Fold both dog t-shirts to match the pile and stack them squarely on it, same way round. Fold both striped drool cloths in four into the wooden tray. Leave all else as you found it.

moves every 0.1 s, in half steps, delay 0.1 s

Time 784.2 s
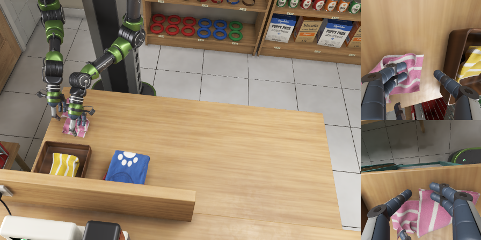C556 R363834479499599486510514599036t500473646i512526647m488526647e348775589 L390828455492597476482475405052t500534645i512464646m488466646e449774555

L502490517525498495500t500498500i500503500m500502500
L501490514522498496500t500498500i500505500m500503500
Rm500504501 L502494513517498498500t500496500m500503500
L502496510513498498500t500501500m500501500
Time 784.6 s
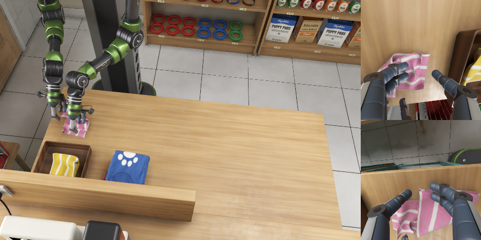C556 R363834479499599486510514599036t500473646i512526647m488526647e348775589 L390826458494599488483487402047t500531645i512467647m488468646e447773552

Lt500501500
hold
hold
hold
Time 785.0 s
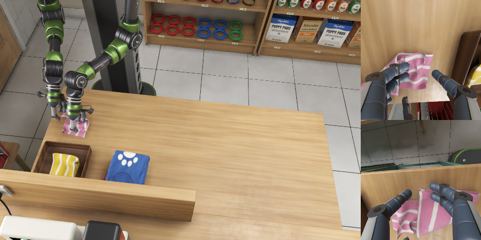C556 R363834479499599486510514599036t500473646i512526647m488526646e348775589 L390826459495600493484493402045t500531645i512469647m488469646e446773550

L500500504501498498500
L500502509503494499500
Rm500504502 L501502516505490498500t500496500i500503500m500503500
L500504522508486497500t500499500i500502500m500502500
L501506528511482497500t500495499i500504499m500504499
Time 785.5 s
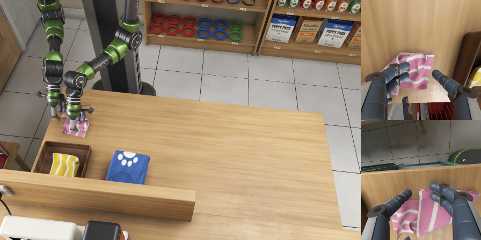C556 R363834479499599486510514599036t500473646i512526647m488526646e348775589 L390826460496600495486494401044t500531645i512470647m488470646e445773550

L499508531512480495500t500501500i500501500m500500501
L499510531512478495500t500501500m500500501
L500510530512480495500
L500510525511482497500
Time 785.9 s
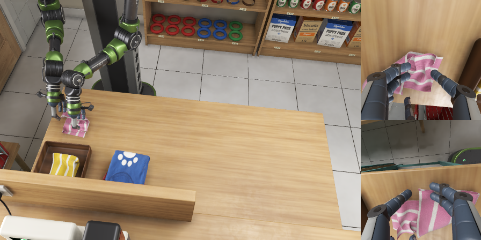C556 R363834479499599486510514599036t500473646i512526647m488526647e348775589 L390828464498600500496500400040t500529645i512472646m488471647e445773550

Rm500504501 L501510519508488497500m500501499
L501512512
L501512507
L500514504500498500500
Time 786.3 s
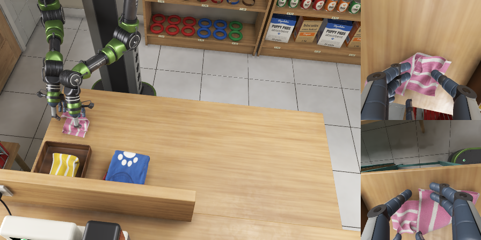C556 R363834479499599486510514599036t500473646i512526647m488526647e348775589 L390829467500600505503505400041t500530645i512472647m488472646e444773550

L499516502
L499518502
L500518500498500499500
L502516501
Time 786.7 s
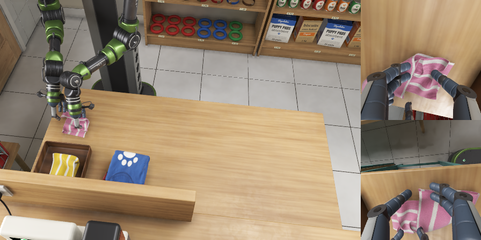C556 R363834479499599486510514599036t500473646i512526647m488526647e348775589 L390832468500600505504505400041t500530645i512472647m488472646e444773550

L502516501497500501500
L502512501
Rm500505501 L502510501
hold
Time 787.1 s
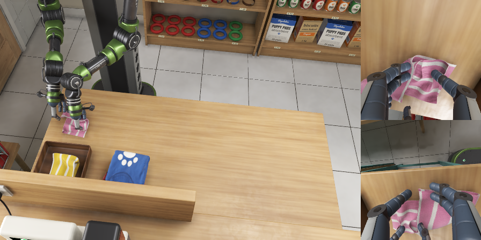C556 R363834479499599486510514599036t500473646i512526647m488526647e348775589 L390834468500600504504504400041t500530645i512472647m488472646e444773550

hold
Lt500500501
hold
L499500502m500499501
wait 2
L500502500498502499500t500502500i500499500m500498500
Rm500504501 Lt500503500i500497500m500496500
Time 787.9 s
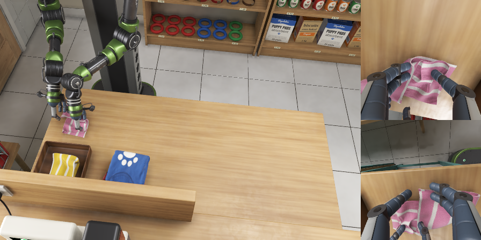C556 R363834479499599486510514599036t500473646i512526647m488526647e348775589 L390835467500600504504504400041t500529646i512472647m488472647e444773550

L500502500498504499500t500504500
L501502498500504500500t500505500i500496500m500495500
Li500496500
L501502498t500504500i500495500m500494500
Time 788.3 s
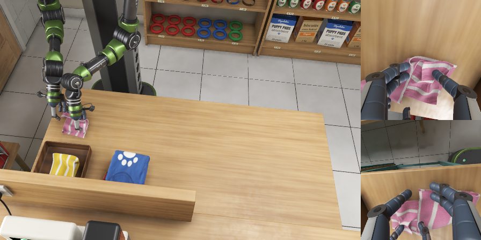C556 R363834479499599486510514599036t500473646i512526647m488526647e348775589 L390835467500600503503503400046t500532646i512469647m488470646e444773550

L499502497500502500500t500504500
Lt500505500i500496500m500494500
L499502497500504500500
Lt500505500i500496500m500495500
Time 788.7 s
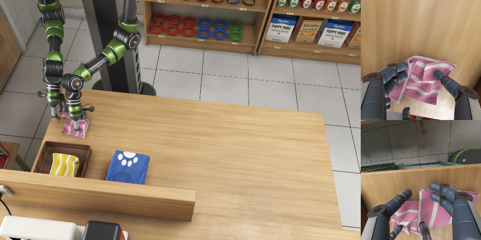C556 R363834479499599486510514599036t500473646i512526647m488526646e348775589 L390835466500600503502503400053t500535645i512465646m488465646e444773550

L499502497
L499502497500502500500t500505500i500497500m500496501
L500502496500502500500
Lt500505500i500497500m500496500
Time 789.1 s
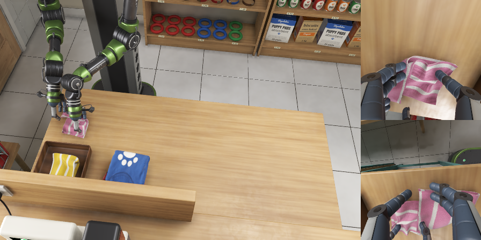C556 R363834479499599486510514599036t500473646i512526647m488526646e348775589 L390835466500600503500503400060t500538645i512462646m488462646e443772549

L501502498500502500500m500497500
Rm500505501 L501502498t500505500i500497500m500496500
L499502497500504500500t500504501i500498501
hold
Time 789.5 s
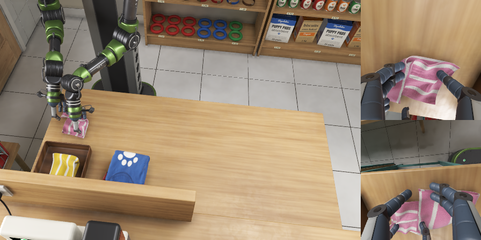C556 R363834479499599486510514599036t500473646i512526647m488526646e348775589 L390835465500600503499503400065t500541645i512460646m488460646e443772549

Lt500500501m500499500
L500502500t500493499i500506499m500506500
Lt500485498i500512499m500512499
Lt500480496i500516498m500516498
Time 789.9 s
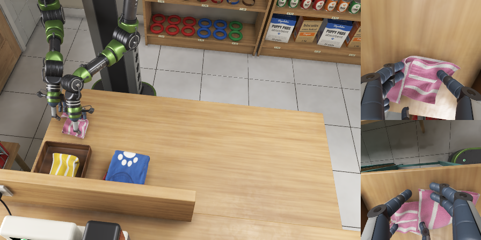C556 R363834479499599486510514599036t500473646i512526647m488526646e348775589 L390835465500600503498503400065t500541646i512459647m488459646e443772549

Lt500486498
Li500508499m500509499
Lt500498501m500506500
Lt500500502i500502501m500503501
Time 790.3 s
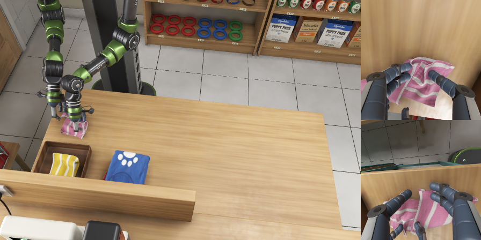C556 R363834479499599486510514599036t500473646i512526647m488526646e348775589 L390835465500600503498503400032t500523643i512474645m488473645e443772549

Lt500501502
hold
L502498501t500501500
Rm500504502 L502494501t500503500i500499500m500500501
L502490501t500505501i500497501m500498501
L500482500t500506501i500496501m500497501
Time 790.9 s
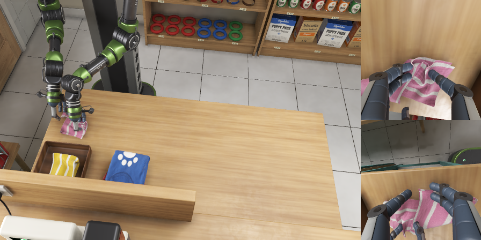C556 R363834479499599486510514599036t500473646i512526647m488526646e348775589 L390835465500600503498503400032t500524645i512475646m488475646e443772549

L500478500i500497500m500497500
Rm500504501 L500474500t500502500m500498500
L500472500
L500474500
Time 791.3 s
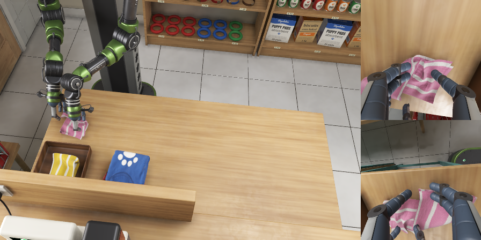C556 R363834479499599486510514599036t500473646i512526647m488526647e348775589 L390832465500600503498503400041t500529646i512472647m488472647e443772549

L501478498t500499500i500501500m500501500
L500484496497500501500t500494499i500504499m500504499
L500490491496502503500t500496500i500504500m500504500
L500494487493504505500t500495498i500504499m500505499
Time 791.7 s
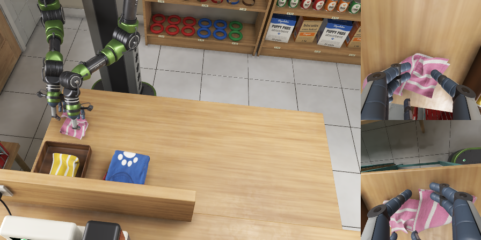C556 R363834479499599486510514599036t500473646i512526647m488526647e348775589 L390829464500600503498503400038t500528645i512473646m488473647e443772549

L499496481491504509500t500500501i500499501m500500501
L498496478486506513500t500499500i500501500m500501500
L498496474485506515500t500493499i500505499m500505499
L497496471482506518500t500496500i500504500m500505500
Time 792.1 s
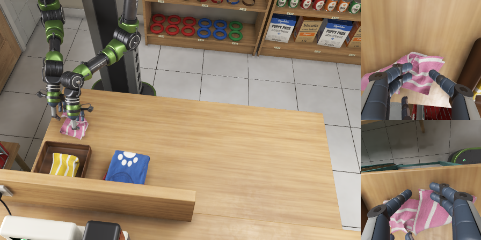C556 R363834479499599486510514599036t500473646i512526647m488526647e348775589 L389828462496600499496499400033t500525645i512475646m488475647e444773549

L497496471482506518500t500497501i500504501
L497498471482506518500t500498501i500503501m500503501
L499498472484506518500t500496500i500504500m500504500
L498498474484506517500t500496500i500505500m500505500
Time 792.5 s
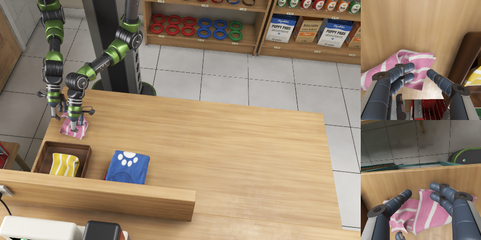C556 R363834479499599486510514599036t500473646i512526647m488526647e348775589 L389828457487599490493489401023t500520645i512479647m488480647e446773551

L498498478488504514500t500497500i500505500m500505500
L499500484490504511500t500498499i500502499m500502499
L499500488494502508500t500499500i500501500m500501500
L499502493t500496499i500503499m500503499
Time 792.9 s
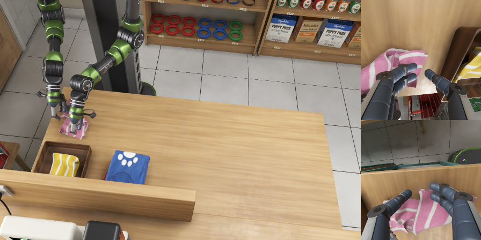C556 R363834479499599486510514599036t500473646i512526647m488526647e348775589 L388828453479596484492482402014t500516645i512484646m488485646e448774552

L500506496t500490496i500508497m500508497
L499510497t500484493i500513495m500513495
L501516498t500503501i500499501m500498501
L500520500t500509504
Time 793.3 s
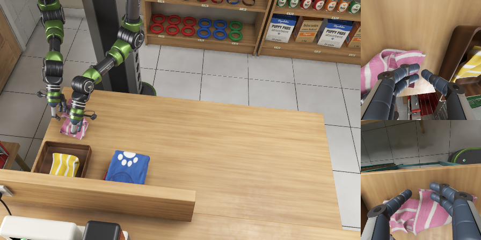C556 R363834479499599486510514599036t500473646i512526647m488526647e348775589 L388828452477596482491480402000t500506641i512491644m488492644e448774552

L500524500
L500522500
L500522500
L500516500
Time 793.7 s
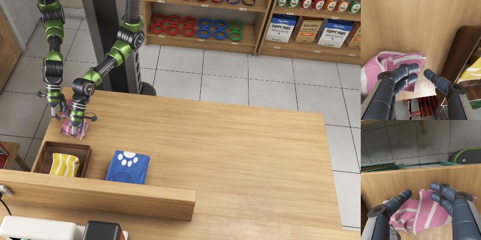C556 R363834479499599486510514599036t500473646i512526647m488526647e348775589 L388832451477596482491480402011t500515645i512487646m488487646e448773551

L500512500
R498504504
R497504501
R496504500 L501500503
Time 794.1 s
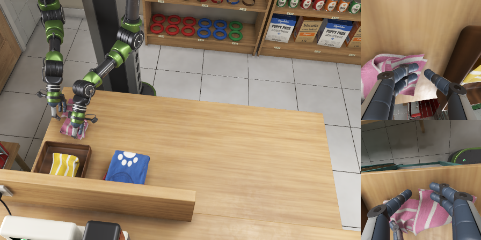C556 R363834479499599486510514599036t500473646i512526647m488526647e348775589 L388834451477596482491480402012t500515645i512487646m488486646e448773551

R492504498
R490504497m500504500 Li500499501
R488504496
R487504495m500502501 Li500498501
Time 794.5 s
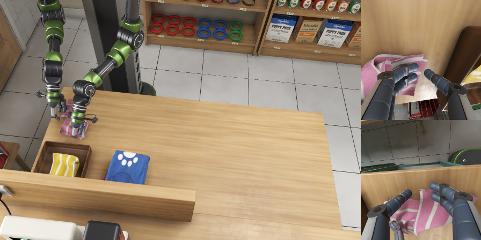C556 R362834479499599486510514599037t500473646i512526647m488527647e348775589 L388834451477596482492480402011t500515645i512487646m488486646e448773551

R487502495
R487502495m500501501
R488504496
R488504496m500500501 Li500497501
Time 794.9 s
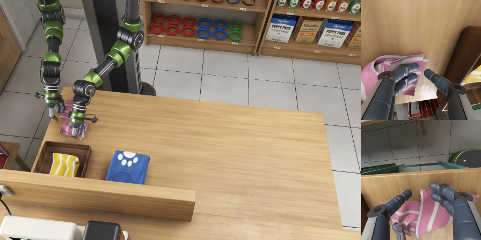C556 R361834478499599486510514599037t500473646i512526647m488528647e348775588 L388834451477596482491480402011t500515645i512487646m488486646e448773551

R490504497
R492504498m500500501
R494504499m500500501
Li500496501
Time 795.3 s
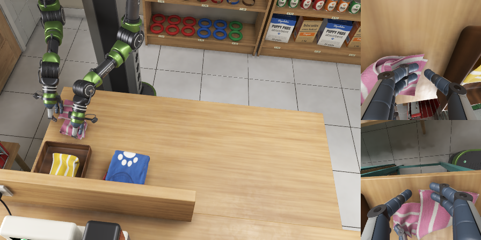C556 R359834477499599486510514599036t500473646i512526647m488527647e349775587 L388834451477596482491480402012t500515645i512487646m488486646e448773551

Rm500500501
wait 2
R499498502
R499492502
R499484502
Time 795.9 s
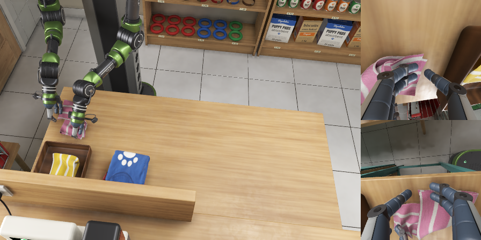C556 R359834477499599486510514599036t500473646i512526647m488526647e349775587 L388834451477596482491480402012t500515645i512486646m488486646e448773551

R499478502
R501474503
R501476503m500500499 Li500497502
R503482504500502500500m500499499
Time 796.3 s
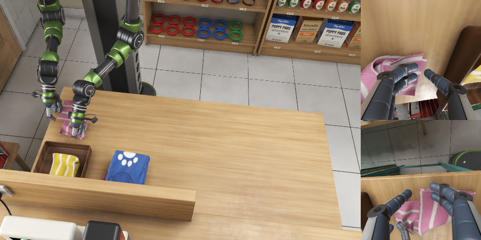C556 R359831477499599486510514599036t500473646i512526647m488527647e349775588 L388834451477596482491480402012t500515645i512486646m488486646e448773551

R504488505502508501500t500501500
R510494507504514500500
R514494507510522498500i500499500 Li500496501
R517496511513528498500m500499500
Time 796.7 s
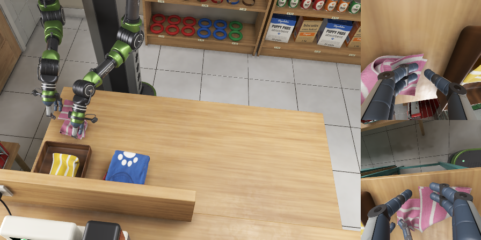C556 R359830478498599488514513598035t500474646i512526647m488526647e349775587 L388834451477596482491480402012t500515645i512486647m488486646e448773551

R519496512515534497500t500501500
R519496515515536497500t500504499i500497499m500497499
R521496516516538495500t500501500i500499500m500499500
R521496516514536494500t500504499i500497499m500497499
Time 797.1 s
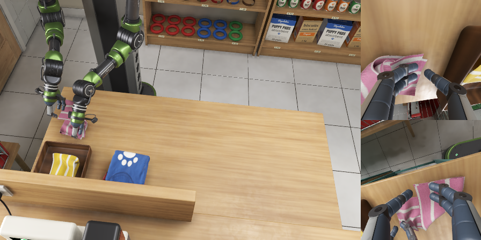C556 R362829480499600495531505595031t500476645i512524646m488524646e349775584 L388834451477596482491480402012t500515645i512486647m488486646e448773551

R519496512512532495500t500499500i500500501m500500501
R515498510509526496500
R510498507508518497500
R506500505505512498500
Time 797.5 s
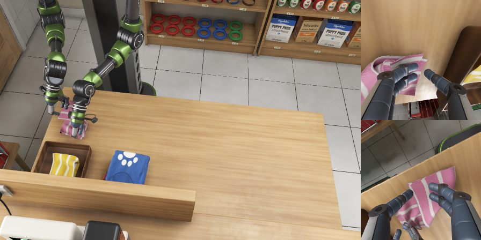C556 R365829481501600502546498589031t500476645i512524647m488524647e350775580 L388834451477596482491480402012t500515645i512486647m488486646e448773551

R504504505
R503508504
R501512503
R501516503
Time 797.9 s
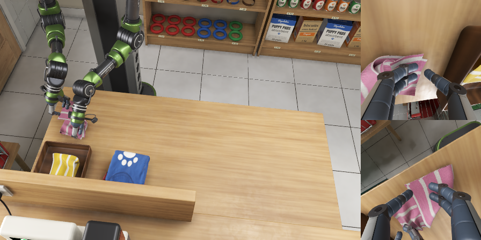C556 R366830482502600504549496587032t500475645i512524647m488524647e351775579 L388834451477596482491480402012t500515645i512486647m488486646e448773551

R500518500
R500520500
R500520500
R499518502
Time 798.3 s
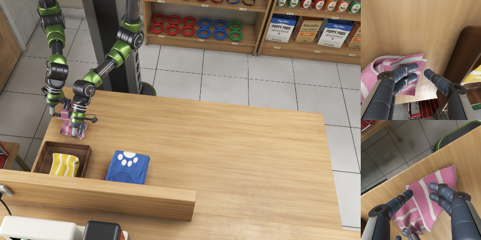C556 R366833482502600504549496587032t500475645i512524647m488524647e351775579 L388834451477596482491480402012t500515645i512486647m488486646e448773551

R501518503
R501514503
R501510503
hold
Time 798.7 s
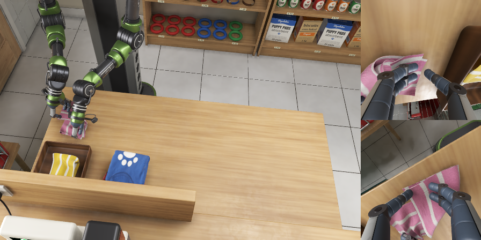C556 R365835482502600504549496587031t500476645i512524647m488524647e351775579 L388834451477596482491480402012t500515645i512486647m488486646e448773551

R501506503t500501501i500498500m500498500
Rt500505499i500494498m500494498
R503508504t500512496i500488496m500488496
R502508505t500519492i500483494m500483494
R503506506t500517493i500486495m500486495
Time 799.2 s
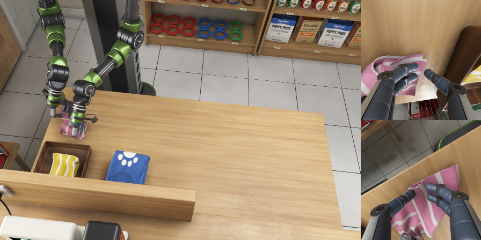C556 R366836482502600503549496587016t500483643i512516645m488516645e351775579 L388834451477596482491480402012t500515645i512486647m488486646e448773551

R503504506t500512496i500490497m500490497
R503502506t500506499i500493499m500494499
Rt500503500i500495500m500496500
R502500505t500504500m500495500
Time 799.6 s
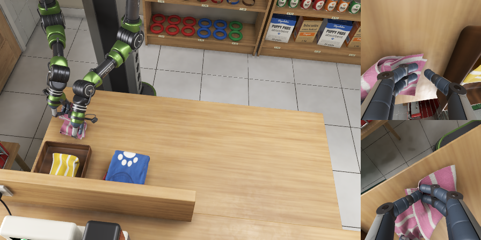C556 R366836482502600503549496587000t500494639i512507642m488507642e351775579 L388834451477596482491480402012t500515645i512486647m488486646e448773551

R502502505t500504500m500496500
R503502508t500505499i500495499m500495499
hold
R503504508t500507498i500493498m500493498
R503504508t500509496i500492497m500492497
